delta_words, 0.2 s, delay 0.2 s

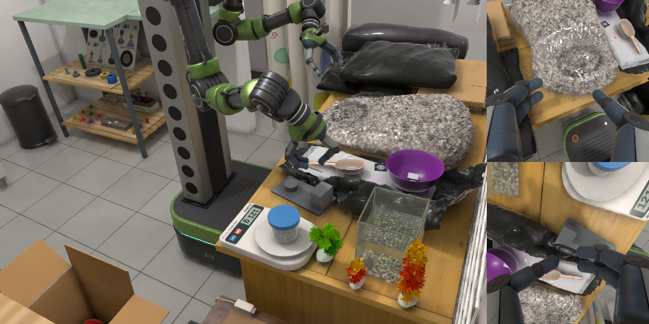R 111 670 890, 13 99 1, -98 13 16, 23, tips 0 -21 129, 12 20 130, -12 20 130. L 233 654 1430, 39 74 -54, -81 0 -59, 75, tips 0 47 146, 12 -45 147, -12 -45 147. Base. Camera 1504, -6 58 81, 99 10 0

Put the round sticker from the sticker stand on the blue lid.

R left 12 up 7 near 18 tipleft 1 open 1t500500501i500501501m500500500 L right 0 open 1t500499500i500500500m500500500 B500500500
